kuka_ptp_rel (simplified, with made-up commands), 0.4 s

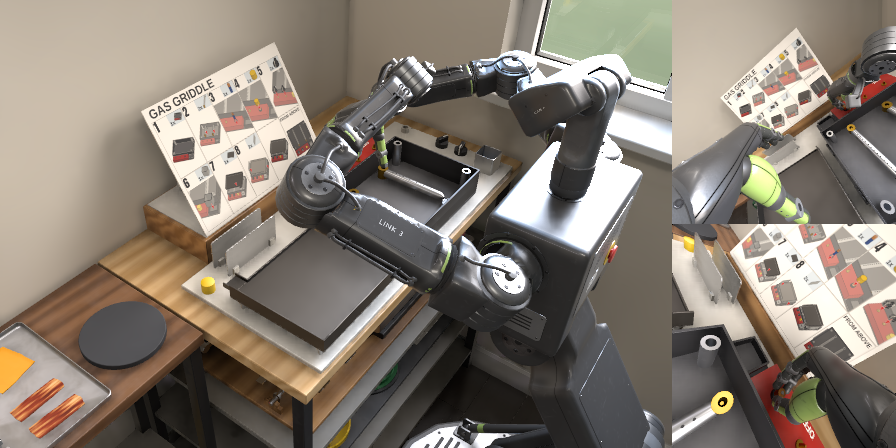R joints 98 41 -108 84 87 -42 17, 605 -175 965, 0 0 -100, 87 49 0, 7, tips 15 33 124, 24 54 126, 6 56 125, -10 41 60, -21 40 55. L joints 115 22 -79 109 81 -100 85, 426 18 1186, 0 0 -100, -100 0 0, 96, tips 15 12 123, 21 -106 124, 4 -106 125, -13 -107 122, -28 -104 102. Torso joints 431. Base. Camera -177 956 1929, 44 -63 -64, -81 -59 2

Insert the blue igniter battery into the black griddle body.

R: PTP_REL {A1 0.05, A2 0.05, A3 -0.02, A4 0.13, A5 -0.08, A6 0.00, A7 0.11}
R: GRIP(25.7)
R: SET_thumb({thumb_x 0.0, thumb_y -6.4, thumb_z 0.2})
R: SET_index({index_x 0.6, index_y 11.7, index_z 0.0})
R: SET_middle({middle_x 0.5, middle_y 10.1, middle_z 0.7})
R: SET_ring({ring_x 0.2, ring_y -0.3, ring_z 2.3})
R: SET_little({little_x -0.6, little_y 0.1, little_z 2.6})
L: PTP_REL {A1 0.03, A2 0.02, A3 0.03, A4 0.09, A5 0.03, A6 -0.03, A7 0.07}
